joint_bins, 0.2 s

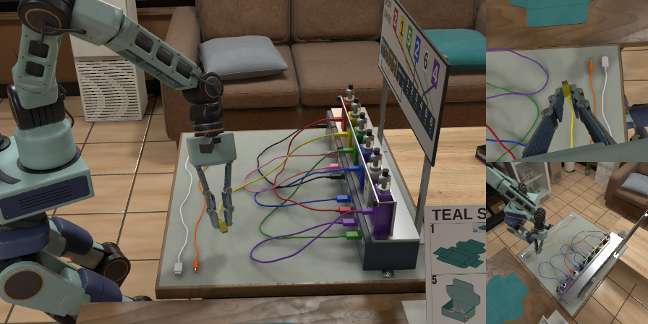R joints -90 -36 -120 122 -74 56 121, 303 -373 852, -10 -41 -91, -97 25 0, 16. Torso joints 270. Base. Camera -139 -1312 1623, 40 75 -52, 87 -49 -3

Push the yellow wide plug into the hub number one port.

127 128 139 123 127 125 99 0 128 128 128 128
